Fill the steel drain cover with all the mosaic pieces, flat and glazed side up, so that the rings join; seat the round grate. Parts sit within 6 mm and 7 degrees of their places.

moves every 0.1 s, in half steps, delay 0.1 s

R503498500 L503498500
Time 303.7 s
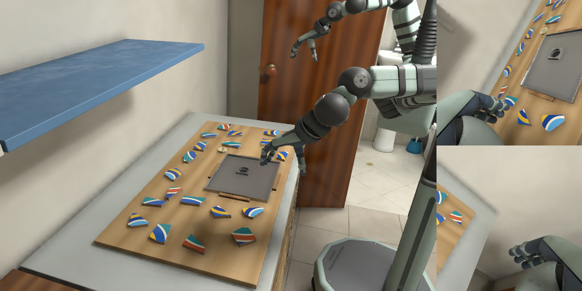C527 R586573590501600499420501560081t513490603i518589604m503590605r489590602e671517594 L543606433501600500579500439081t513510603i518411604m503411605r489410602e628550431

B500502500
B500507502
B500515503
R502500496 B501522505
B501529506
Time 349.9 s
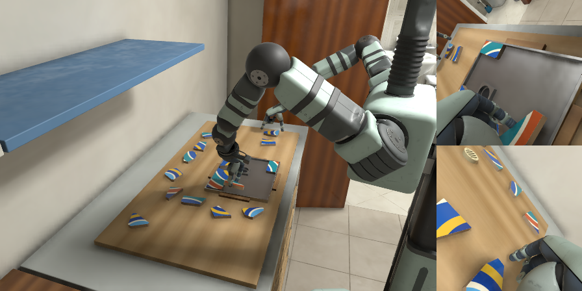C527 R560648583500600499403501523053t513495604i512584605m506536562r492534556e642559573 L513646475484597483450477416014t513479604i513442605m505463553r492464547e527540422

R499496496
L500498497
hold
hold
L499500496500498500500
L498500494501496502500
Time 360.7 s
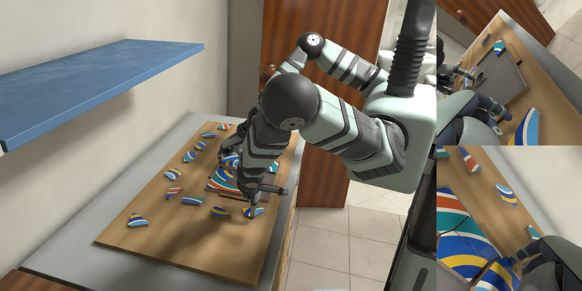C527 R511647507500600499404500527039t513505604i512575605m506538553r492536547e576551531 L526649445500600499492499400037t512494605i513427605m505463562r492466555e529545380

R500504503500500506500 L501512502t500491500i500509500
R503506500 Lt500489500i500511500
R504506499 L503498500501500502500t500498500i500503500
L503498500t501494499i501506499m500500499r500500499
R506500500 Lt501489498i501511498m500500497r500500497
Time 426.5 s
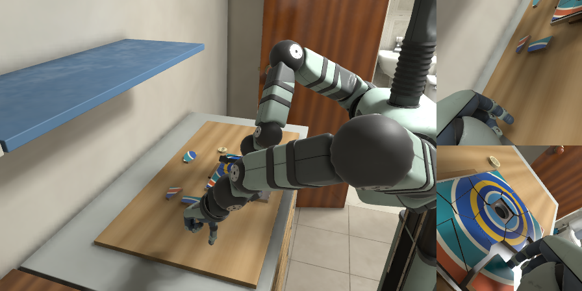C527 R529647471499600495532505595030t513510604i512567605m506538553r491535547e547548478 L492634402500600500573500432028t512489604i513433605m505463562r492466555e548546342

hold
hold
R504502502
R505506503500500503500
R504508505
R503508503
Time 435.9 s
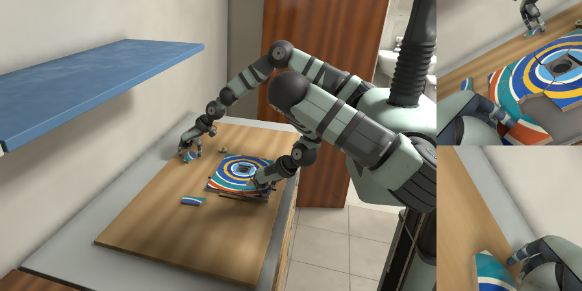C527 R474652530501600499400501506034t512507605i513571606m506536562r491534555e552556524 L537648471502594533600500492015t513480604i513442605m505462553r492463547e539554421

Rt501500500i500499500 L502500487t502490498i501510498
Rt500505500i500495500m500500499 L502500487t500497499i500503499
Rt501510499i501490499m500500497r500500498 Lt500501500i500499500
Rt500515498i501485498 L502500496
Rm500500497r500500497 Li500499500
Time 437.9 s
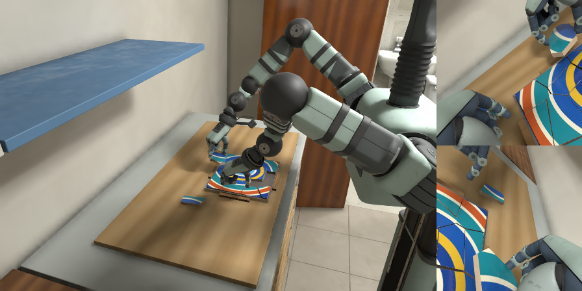C527 R505641505501600503428503430027t513513604i512566605m506538553r491535547e567538526 L507641464504599515597500476049t513502604i513418605m505464562r492466555e532550398

R585498436503438497500 L404510482482518507500e485528492
R582502436504438499500 L415518483484516506500
R578506437503440500500 L430522488488512505500
R568514448502448499500 L453522490493508504500
R556520455500458500500 L474516494495506504500
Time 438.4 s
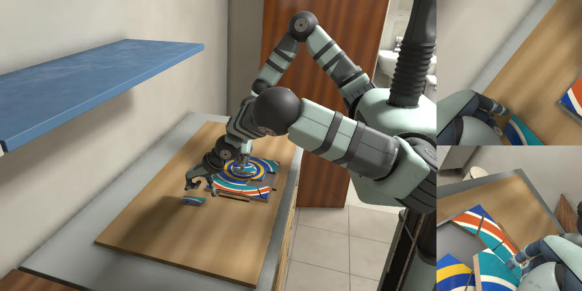C527 R527642488499600506479505402027t513513604i512566605m506538553r491535547e566534519 L483646460501600500593499463053t513506604i513416605m505464562r492466555e529557399

R541520468500470500500 L490508498
R526516481500482500500
L502498499
R505500496
hold
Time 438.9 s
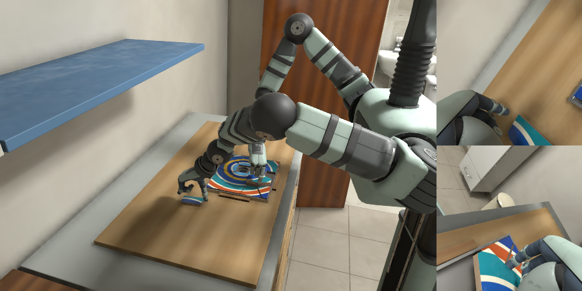C527 R534647482498600505499505400027t513513604i512566605m506538553r491535547e563535516 L481647460500600499592500461053t513506604i513416605m505464562r492466555e528558399

hold
hold
hold
R500500500
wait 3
Le495510497
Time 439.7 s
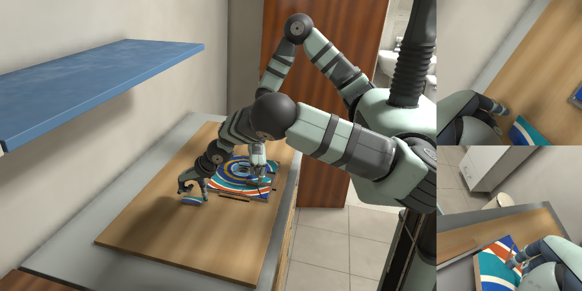C527 R534647482498600505498505400027t513513604i512566605m506538553r491535547e563535516 L481647460500600499592500461053t513506604i513416605m505464562r492466555e528558399

Le491518489
Le490522488
R501492502 L506492498t500497500i500502500e492516488
R502480509500506500500 L515480503t500493500i500505500e500496494
R502470521500514500500 L532470510t500490500i500508500e505484503
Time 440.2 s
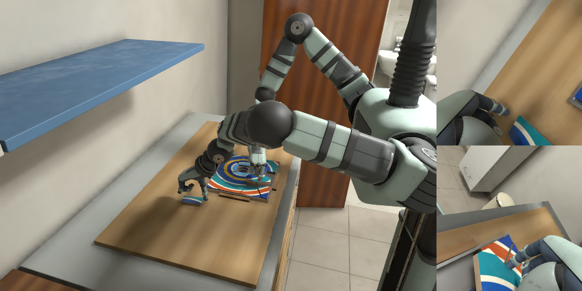C527 R534645483498600505497505400027t513513604i512566605m506538553r491535547e564534517 L482646460500600499592500461049t513503605i513419606m505464562r492466555e527561396

R501466538499522498500 L555468519t500489500i500509500
R500474552496530498500 L574476526t500489500i500510500
R497486565496538498500 L588488533t500489500i500510500
R497488574497542500500e544502552 L596498536t500490500i500510500
R495476575497542500500e554498546 L596500536t500491500i500510500
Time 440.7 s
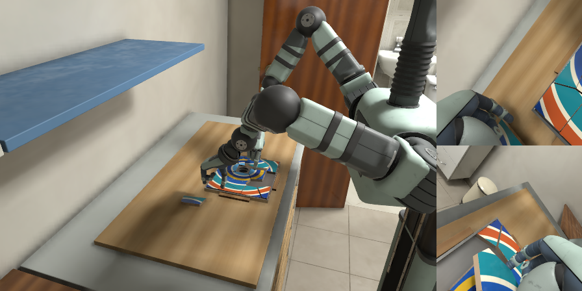C527 R533639499500600503466503406027t513513604i512566605m506538553r491535547e576531527 L503641468499600499592500461026t513487605i513433606m505464562r492466555e531554403

R497470568497540500500e554494533 L590498532t500492500i500511500
R499470558497536500500e545494522 L582498525t500491500i500511500
R499476543497528500500 L571498522t500494500i500507500
R499484527498518501500 L561500519t500496500i500505500
R500492516500508500500i502484497r500501500 L551504517t500500499i500503499
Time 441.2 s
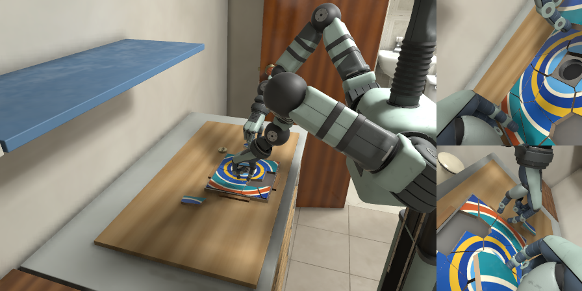C527 R532633514501600499440500420027t513513604i512566605m506538553r491535547e588529533 L525641476499600499592501461008t513476605i513447606m505464562r492466555e537553416

R501496504 L543510514t500495498i501506498m500500499
L539516512t500498500i500500499m499500500
L531520508i500499500
L524522506
L517520504
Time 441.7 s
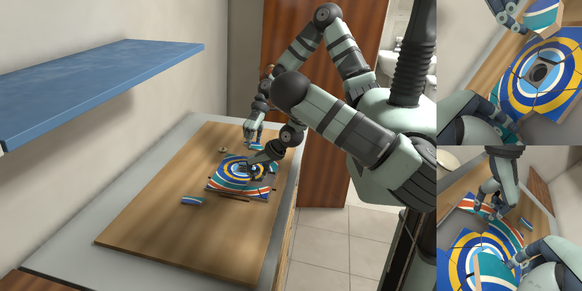C527 R532633514501600499439500420027t513512604i512566605m506538553r491536547e588529533 L533646479499600499592501461005t513474605i513449605m505464562r492466555e541555424

L511512501
L504504499
hold
hold
R502498499 L502502496e493510498
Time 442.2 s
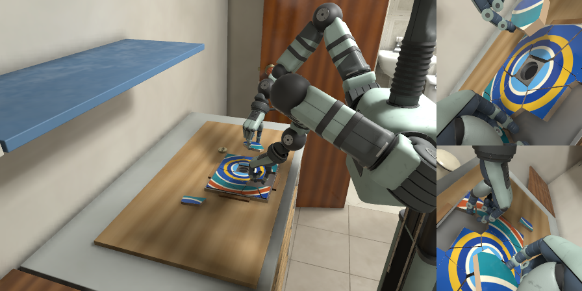C527 R532633514501600499439500420027t513512604i512566605m506538553r491536547e588529533 L534648480499600499592501461005t513474605i513449605m505464562r492466555e541557425

L502506496e490518498
L502510499e492518499
L502508499e496512501
L502506496e497510503
L502502493
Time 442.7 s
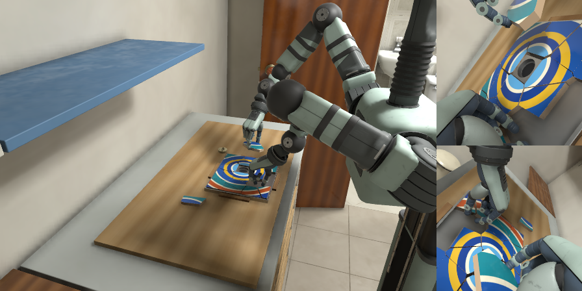C527 R532633515501600499439500420027t513512604i512566605m506538553r491536547e588529534 L534650480499600499592500461005t513474605i513449605m505464562r492466555e539560425

L502500493
L502498493
L502498493
hold
hold
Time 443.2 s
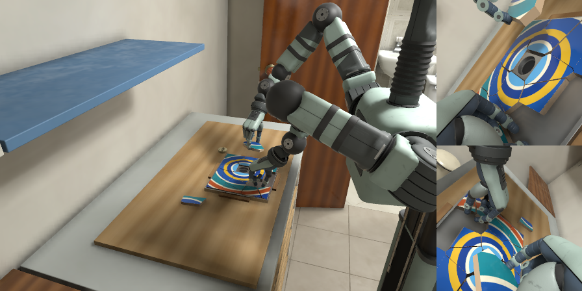C527 R532633515501600499439500420027t513512604i512566605m506538553r491536547e588529534 L534650479499600499592501461005t513474605i513449605m505464562r492466555e539560424

hold
L503496497
L502492499
L500482500
L501468502
L503464503
L503472500
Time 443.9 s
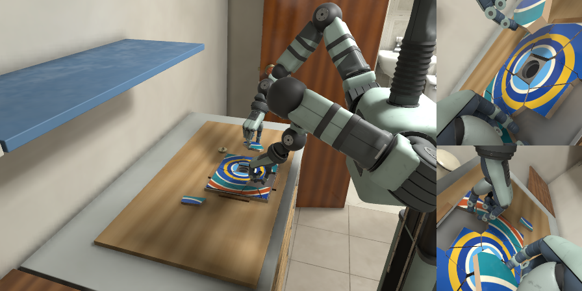C527 R532633515501600499439500420027t513512604i512566605m506538553r491536547e588529534 L534644479499600499592501461005t513474605i513449605m505464562r492466555e540556423

L502482499
hold
hold
hold
L492494494t499503500i499496501
